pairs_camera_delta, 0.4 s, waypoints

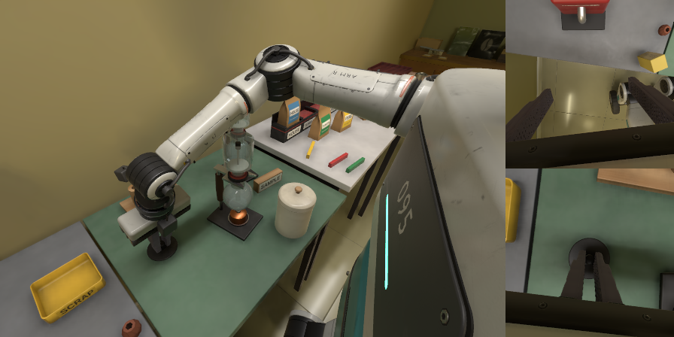R -222 181 566, -23 65 72, 66 -44 61, 15. L -257 268 91, -4 79 61, 43 -54 73, 128. Base. Camera 523, 4 -79 -61

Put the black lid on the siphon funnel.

R: position x=+5 y=-28 z=-19 rotation rx=+0.0 ry=-0.4 rz=-0.3 grip=-14 | base forward=+0 left=+0 turn_left=+0.0
